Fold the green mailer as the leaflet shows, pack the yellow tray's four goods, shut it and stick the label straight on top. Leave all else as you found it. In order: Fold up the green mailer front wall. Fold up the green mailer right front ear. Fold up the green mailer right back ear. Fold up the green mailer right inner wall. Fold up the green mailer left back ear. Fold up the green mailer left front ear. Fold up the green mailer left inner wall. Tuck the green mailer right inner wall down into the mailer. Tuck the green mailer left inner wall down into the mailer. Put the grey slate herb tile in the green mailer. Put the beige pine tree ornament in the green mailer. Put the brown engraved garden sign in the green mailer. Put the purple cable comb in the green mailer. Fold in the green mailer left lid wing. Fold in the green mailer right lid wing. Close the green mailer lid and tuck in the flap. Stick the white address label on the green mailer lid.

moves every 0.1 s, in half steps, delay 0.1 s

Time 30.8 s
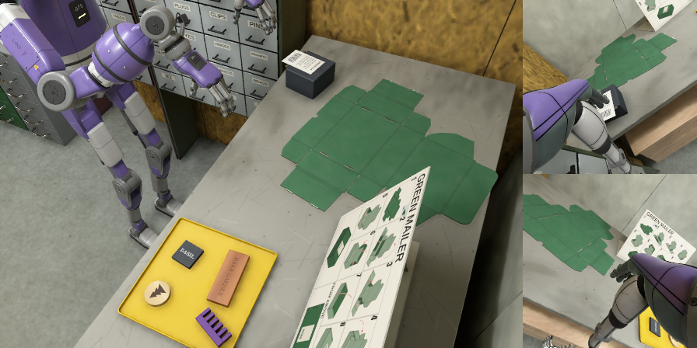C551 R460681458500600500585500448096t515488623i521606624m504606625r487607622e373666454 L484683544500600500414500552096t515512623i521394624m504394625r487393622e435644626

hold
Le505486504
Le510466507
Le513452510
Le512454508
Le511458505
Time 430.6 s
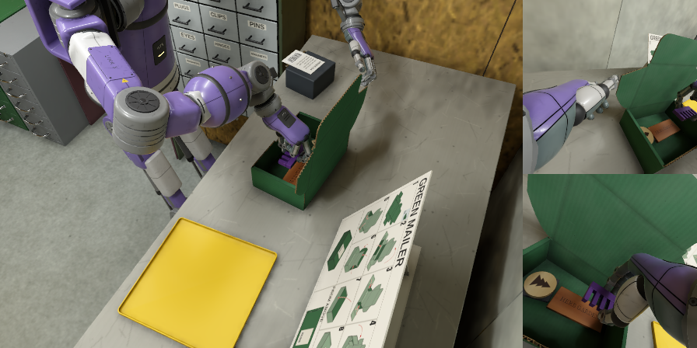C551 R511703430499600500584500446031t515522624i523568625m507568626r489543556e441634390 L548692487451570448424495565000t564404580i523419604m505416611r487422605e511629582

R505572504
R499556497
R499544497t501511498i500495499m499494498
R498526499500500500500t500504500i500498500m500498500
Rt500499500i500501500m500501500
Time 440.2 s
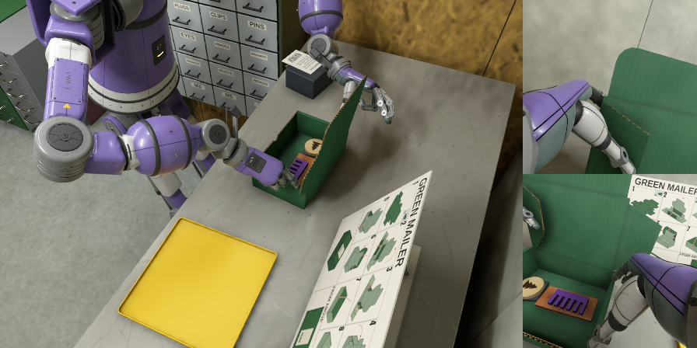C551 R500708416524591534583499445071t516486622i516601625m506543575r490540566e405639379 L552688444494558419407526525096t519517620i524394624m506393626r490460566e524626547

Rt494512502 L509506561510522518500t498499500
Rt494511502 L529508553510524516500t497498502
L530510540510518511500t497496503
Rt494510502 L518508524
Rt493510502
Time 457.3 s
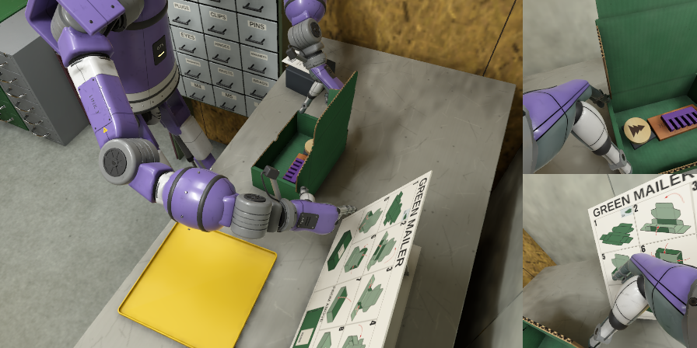C551 R527694387532557576590508456070t515488623i515603624m506543575r490540566e424666395 L532708468479591465412498547096t516514622i524394624m506393626r490460566e519635566

R503502499502500501500 Li499500500
Lt498496501
Lt498495502i498501500
Lt497495502
Lt497494502
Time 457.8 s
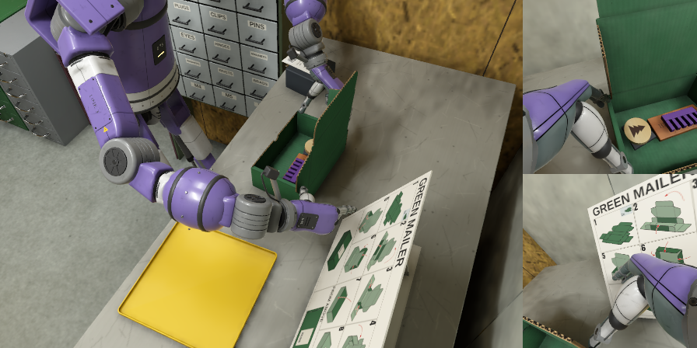C551 R527694387532557576590509456070t515488623i515603624m506543575r490540566e425666396 L533708468478591464412497547096t517515622i525394624m506393626r490460566e519635566

R494498504 Li497501501
R472498518499502497500 Lt496494502i497502501
R455500532497506497500 Lt496493502
R450500543496512494500t500499500
R462496551494518489500
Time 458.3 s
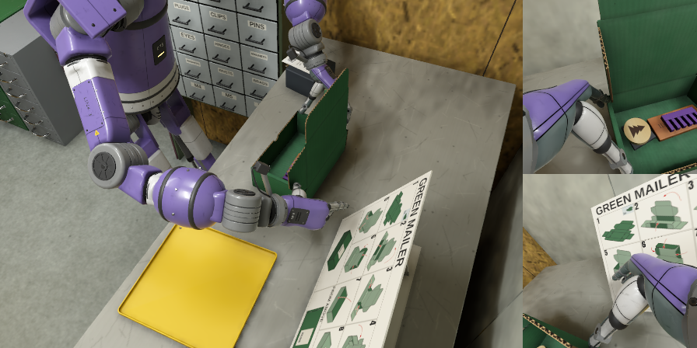C551 R522694391534557574589507454069t515489623i515603624m506543575r490540566e415669395 L532709468479591464412498547096t516514622i524394624m506393626r490460566e519635566

R480492559491524485500t501496499 Lt496492502
R499486565490528482500t503496499
R523482561490528482500t504497499 L498522504i497502501
R545480547492528483500t505497499 Lt497491503
R557484530491528481500
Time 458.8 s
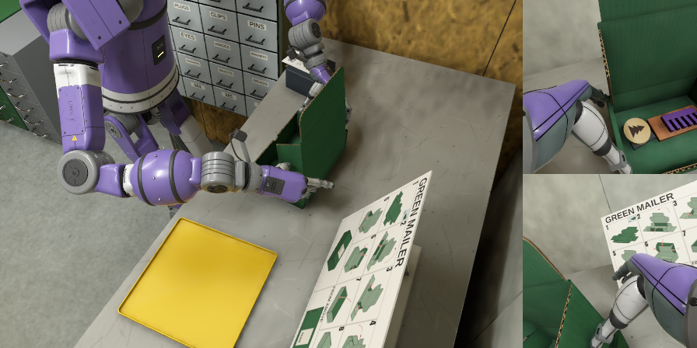C551 R519691405556558560577492437070t512488623i515603624m506543575r490540566e399677398 L532708468478591464412497547096t515514622i524393624m506393626r490460566e519635566

R561492515490530482500t505499500 Lt498490503i498503501
R563500496491528485500
R557504486492524488500t504502501
R534506489t503503501 Lt496490503
R499502497500504500500t502505501 Li498504502
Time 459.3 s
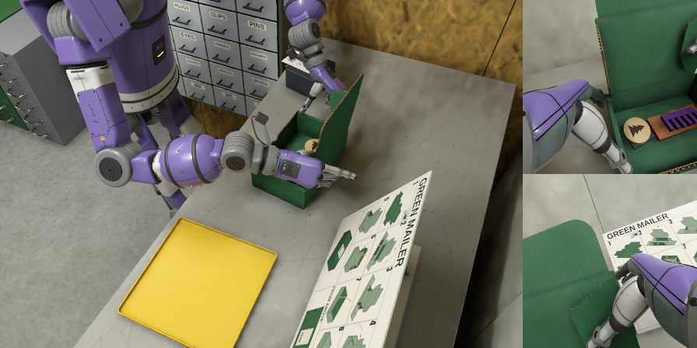C551 R533689407575552541558476422075t517484621i515603624m506543575r490540566e411689415 L532708468478591464412497547096t517513623i524393624m506393626r490460566e519635566

R455498506504492506500
R428498504507484510500t501505501 Lt494490503i498505502
R423506485509476515500e422440410 Lt493490502
R440504462507472519500t497507503i500496501e443412395
R464488448502476521500t496506502i500490501 Lt492491502
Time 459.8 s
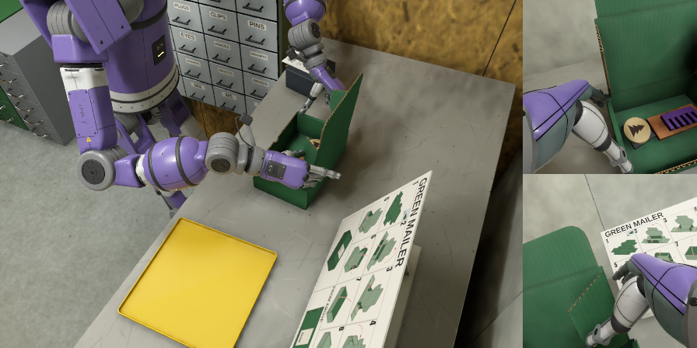C551 R522689407568555549566482427069t519489623i515604624m506543575r490540566e399684406 L532709468479591464412498547096t517512623i524393624m506393626r490460566e519635566

R480466451494482523500t497508502i500498501
R489446466484486526500t499510501i500498500m500500498r500500499 Li498506502
R496430480479488526500t500501500i500499499m500500499r500500501 L498522504t492490502
R503422488477490527500t500502498i500492499
R508422497475492526500t500505498m500500501r500500501
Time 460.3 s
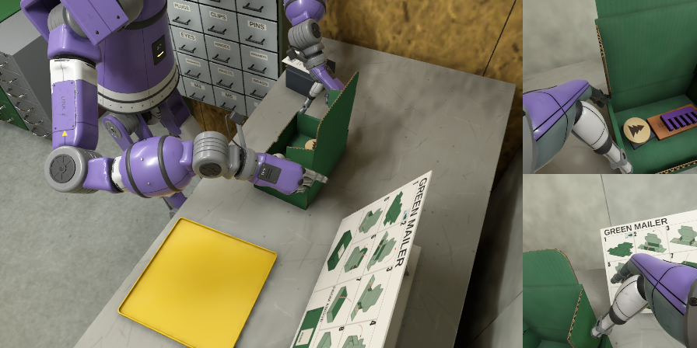C551 R514679397547571553579493439053t515500626i515593627m506543573r490540566e399665389 L532708468478591464412497547096t516513623i524393624m506393626r490460566e519635566

R516420507473494525500t500508499 Lt492490502i498506502
R523418517473496525500t500511500i500495499
R527414523473498525500t500512500i500489500
R532422532473498525500t500502500i500496500r500500499 Lt491490502
R539440544473496525500t500506500i501493500m500500498r500500498 Lt491489502i498506502
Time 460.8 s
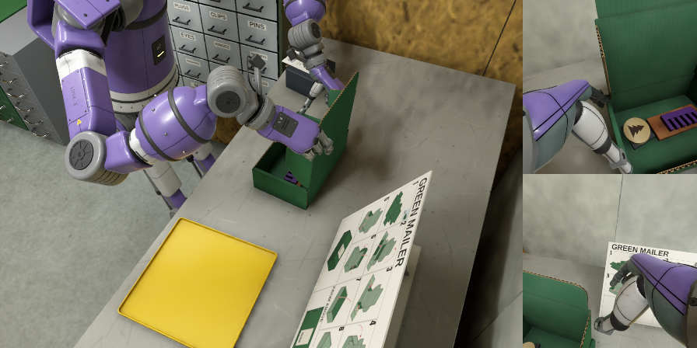C551 R517658399526590536583498444037t515511624i515584625m506543574r490540567e418651385 L532708468479591464412498546096t516513623i524394624m506393626r490460566e519635566

R548460559474498523500t500501500i500497500m500501500r500501500
R557480577474498523500t500503500i500495500m500500501r500500501
R564496586474498523500m500500501r500500501e604450561
R565504589474500523500t500507499i500492499m500500498r500500498e601450572 Li498507502
R555504578476500520500t500499500i500499500m500500499r500500499
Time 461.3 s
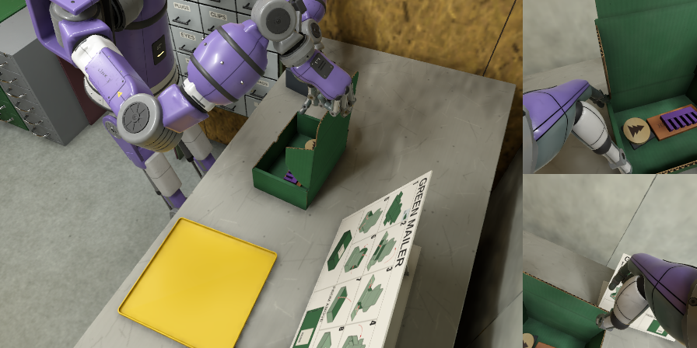C551 R529649415504599514584504446030t515515624i515577625m506544574r490540566e446637395 L532708467479591464411497546096t515513623i523394624m506393626r490460566e519635566

R532504545t499500500m500500501r500500501 Li499507502
Rt500498500r500500501 L498524504503502499500
Rm500500501
Ri500501500 Lt490489502
hold
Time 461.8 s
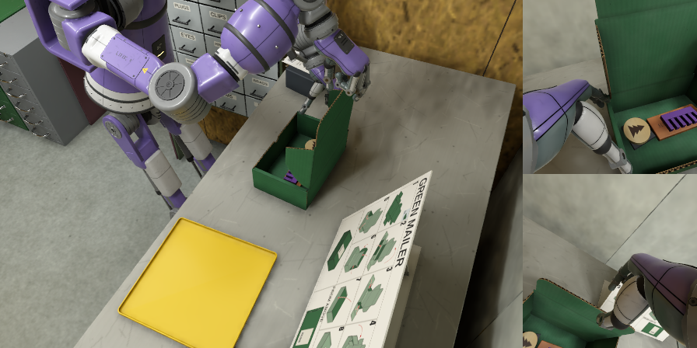C551 R536650425496600503584505446028t515517624i515576625m506544574r490540566e457631404 L532708467479591464412498547096t516513623i523393624m506393626r490460566e519635566

hold
R505504498 Li499508503
hold
Lt490489501
R504502500
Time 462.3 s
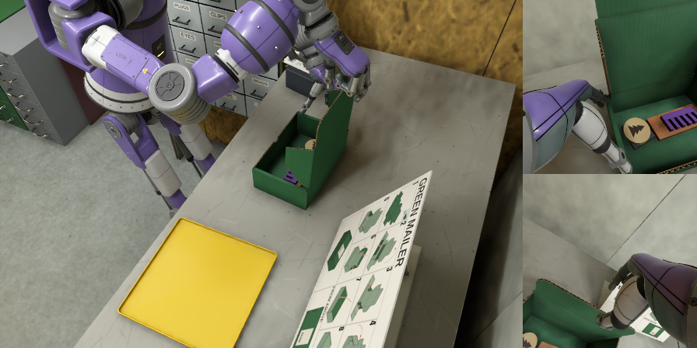C551 R536650425496600503584505446029t515517624i515577625m506544574r490540566e457632404 L532708467479591464412498547096t516513623i524395624m506393626r490460566e519635566

hold
Lt490488502
Lt489487502
Lt490487502i498506502
hold
Lt490487502
hold
Li499506502
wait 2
R503506499 Lt491487503
R505528494 Lt492487503
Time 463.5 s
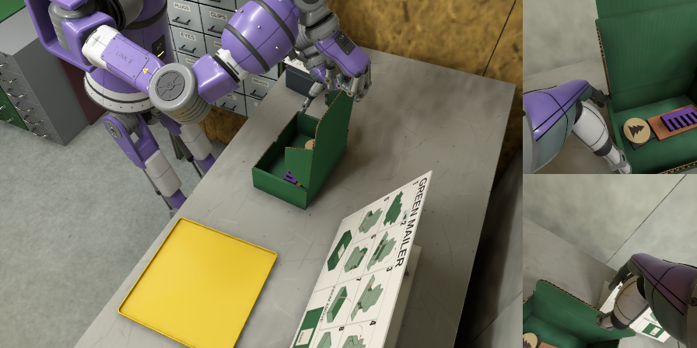C551 R536650425496600503584505446029t515517624i515577625m506544574r490540566e457632404 L532708467478591464412497547096t515513623i524395624m506393626r490460566e519635566

R509554489501500503500
R509566489 Li498506502
R509568491
R506566496497500497500
R503558499495500491500
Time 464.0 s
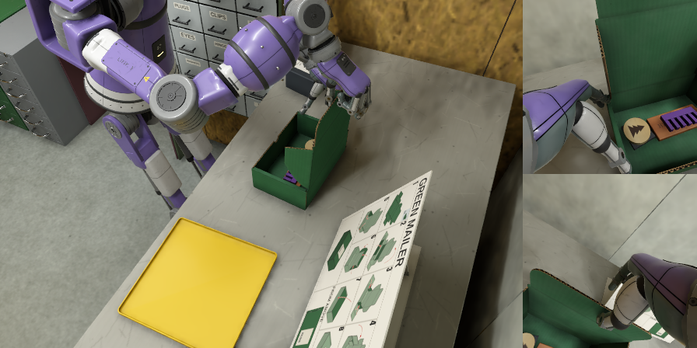C551 R538663423495600504584506446029t515516624i515577625m506544574r490540566e455638404 L532708467478591464412497547096t515512623i524394624m506393626r490460566e519635566

R497538503489500482500 Li498506502
R494512504484500473500e472520479
R493498506479500469500t500501501
R494496504479500469500
R496496505481500469500
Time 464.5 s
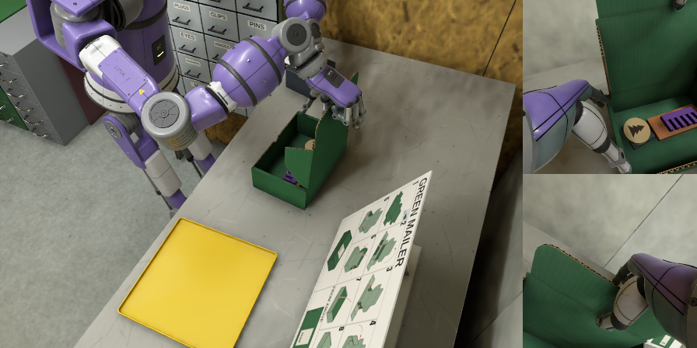C551 R537670423513599492583485446031t515515624i515577625m506544574r490541566e449646400 L532708467478591464412497547096t515512623i524394624m506393626r490460566e519635566

R494498504479502469500t500504500
R494498504479502469500t500506499r500499500 Li498506502
R496500505479500469500t500507499 Lt492489502
R496502505480500467500t500508499e479520493
R494504504478502466500t500510499
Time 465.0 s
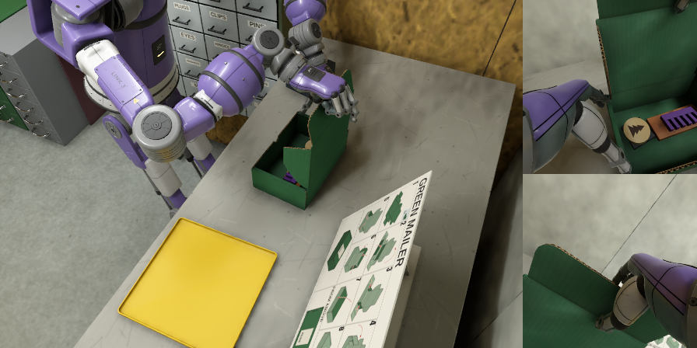C551 R536668424539588474574453452034t515511625i515577625m506544574r490541566e443651398 L532708467478591464412497547096t515512623i524394624m506393626r490460566e519635566

R493504506478502466500t501511499r501498500 Lt493490502
R494506504478500466500
R494504504478500466500t501510499r501497501
R494504504478502466500t501510500
R496506505478502466500t501510500e492522507
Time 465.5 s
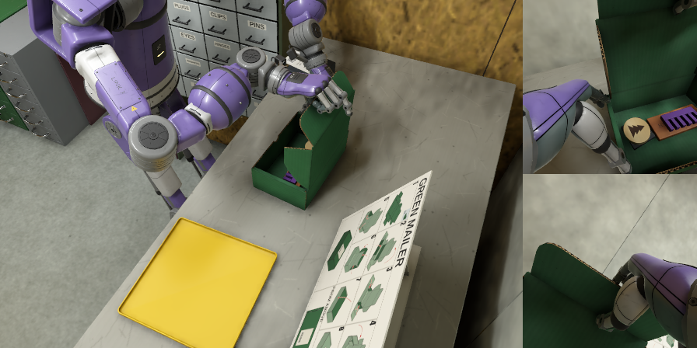C551 R534667425562567460557426464030t515515624i515577625m506544574r490541566e438657398 L532708467478591464412497547096t515512623i524394624m506393626r490460566e519635566

R497506503478502466500 Lt492491501
R497508503478502466500t501510499
R496508505478502466500r500499500
R496508505478502466500e501520516
R497508503479502464500e505516518
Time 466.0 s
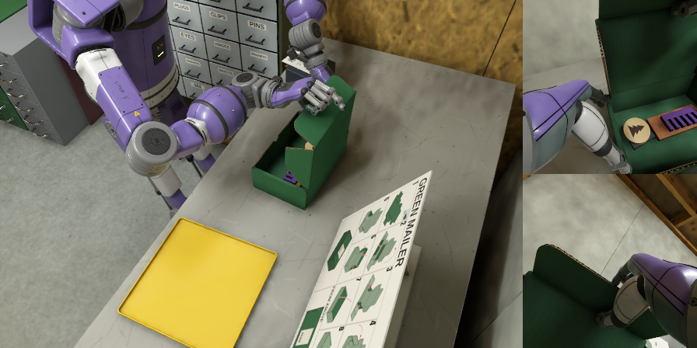C551 R532667427578538450532408479028t515517625i515577625m506544574r490540567e436663400 L532708467478591464412497547096t515513623i524394624m506393626r490460566e519635566

R497508503479502464500t501508499e507516519 L498524505
R497508501481502469500t501507499
R503504499495502491500r500500499 Lt493490502
R509498495509502513500
R510494492517502525500t501505499
